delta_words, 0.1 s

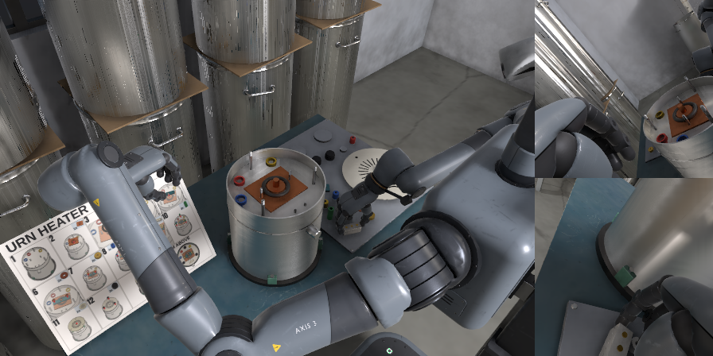R 236 969 787, 1 100 1, -97 1 -25, 33, tips 17 12 124, 26 78 125, 6 44 75, -13 40 67. L -196 619 598, 18 94 30, -49 35 -80, 20, tips 17 -29 123, 25 -65 125, 6 -65 124, -14 -66 121. Base. Camera 991, 0 70 71, 100 0 0

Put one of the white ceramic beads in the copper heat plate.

R right 0 close 15t500507500i499493499m500500498r500500498 L right 0 open 1t500501500i500500500m500500500r500500500 B500500500
